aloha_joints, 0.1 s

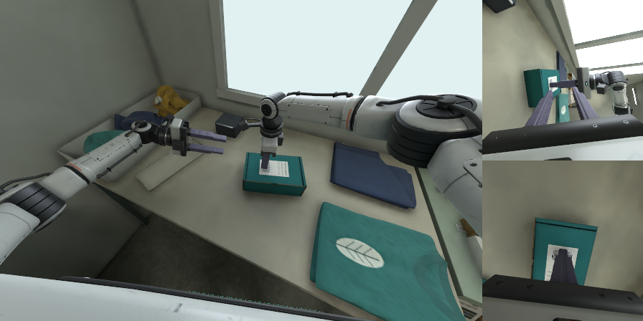R joints 91 3 -113 55 104 -72 -40, 563 -36 86, 1 0 -100, 100 0 1, 0. L joints 47 43 -50 68 -44 66 1, 559 128 179, 14 -96 -25, 3 -25 97, 50. Torso joints 390. Base. Head 7 49. Camera 145 9 576, 66 8 -75, 12 -99 0
[0.820, 0.742, -0.881, 1.179, -0.769, 1.145, 0.014, 0.39, 1.586, 0.054, -1.970, 0.956, 1.815, -1.258, -0.705, 0.00, 0.390, 0.000, 0.000, 0.000, 0.116, 0.849]

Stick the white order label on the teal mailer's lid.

[0.822, 0.738, -0.882, 1.171, -0.769, 1.148, 0.013, 0.39, 1.574, 0.050, -1.974, 0.945, 1.814, -1.252, -0.711, 0.00, 0.389, 0.000, 0.000, 0.001, 0.117, 0.847]
